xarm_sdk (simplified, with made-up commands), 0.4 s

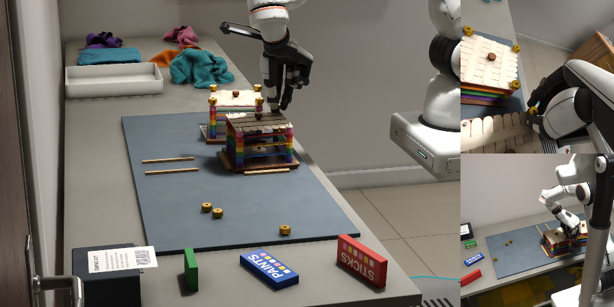R 499 -86 140, 1 -1 -100, -60 -80 0, 11, tips 21 50 176, 34 84 178, 8 80 177, -14 61 80, -31 59 73. Base. Camera 981 1706 711, -18 -92 -36, -98 20 0
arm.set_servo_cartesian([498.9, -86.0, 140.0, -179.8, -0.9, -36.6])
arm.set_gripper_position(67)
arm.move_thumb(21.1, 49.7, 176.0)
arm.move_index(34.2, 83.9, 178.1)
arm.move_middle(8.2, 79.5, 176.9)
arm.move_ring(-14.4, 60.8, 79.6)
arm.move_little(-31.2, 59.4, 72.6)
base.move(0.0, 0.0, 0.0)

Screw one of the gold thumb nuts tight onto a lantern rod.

arm.set_servo_cartesian([500.4, -87.2, 139.1, -180.0, -0.3, -88.9])
arm.set_gripper_position(0)
arm.move_thumb(24.8, 67.3, 170.5)
arm.move_index(31.7, 73.5, 174.5)
arm.move_middle(8.2, 74.1, 174.4)
arm.move_ring(-14.3, 60.5, 79.4)
arm.move_little(-30.6, 59.4, 72.6)
base.move(0.0, -0.1, 0.0)
